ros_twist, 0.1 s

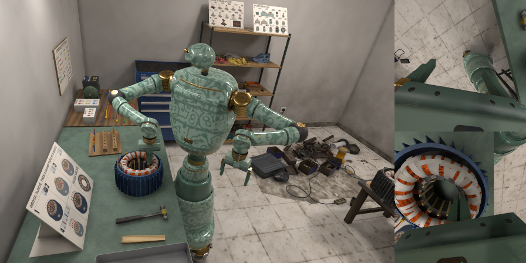R 373 -103 947, 1 1 -100, -69 73 0, 3. L 338 358 1040, -1 -1 -100, 0 -100 1, 110. Base. Camera 1245 585 1772, -78 -38 -49, -49 86 11

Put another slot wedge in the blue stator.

right_twist: {linear: {x: 0.001, y: -0.004, z: -0.063}, angular: {x: 0.00, y: 0.00, z: 0.00}}
right_gripper: {position: 0.000}
left_twist: {linear: {x: 0.000, y: 0.000, z: 0.000}, angular: {x: 0.00, y: 0.00, z: 0.00}}
left_gripper: {position: 0.110}
cmd_vel: {linear: {x: 0.000, y: 0.000}, angular: {z: 0.00}}
